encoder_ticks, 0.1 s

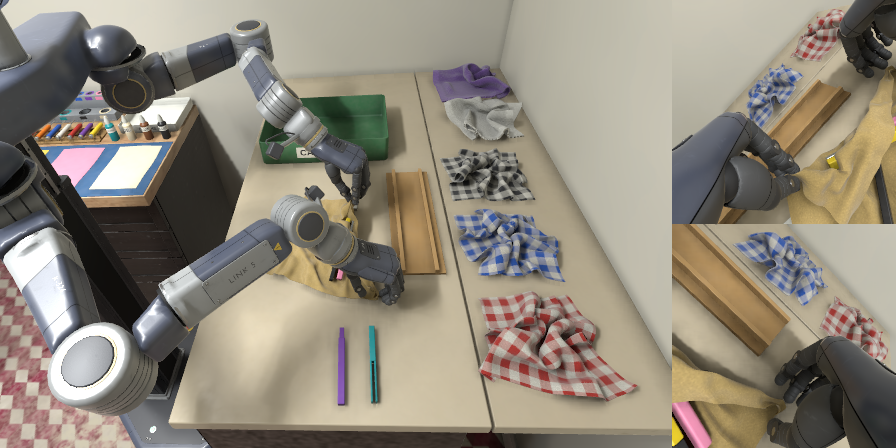R joints 41 79 -82 83 58 -65 34, 614 -172 25, 0 0 -100, 98 18 0, 28, tips 11 23 124, 21 73 128, 4 59 125, -13 60 122, -28 62 109. L joints 29 92 -92 95 52 -59 60, 574 28 73, 16 -6 -98, -93 31 -17, 0, tips 17 -40 125, 23 -53 127, 8 -50 126, -12 -47 122, -27 -49 109. Torso joints 563. Base. Camera 602 -637 641, -7 71 -70, 100 4 -7
2513,2942,1114,2995,2706,1313,2438,28,11,23,124,21,73,128,4,59,125,-13,60,122,-28,62,109,2377,3095,1001,3132,2644,1380,2731,0,17,-40,125,23,-53,127,8,-50,126,-12,-47,122,-27,-49,109,563,0,0,2048

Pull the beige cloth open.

2516,2943,1116,2994,2709,1313,2433,29,11,23,124,21,73,126,4,59,125,-12,60,122,-28,62,109,2378,3095,1001,3132,2645,1381,2730,0,20,-80,102,18,-28,114,5,-39,120,-12,-48,121,-27,-49,109,563,0,0,2048
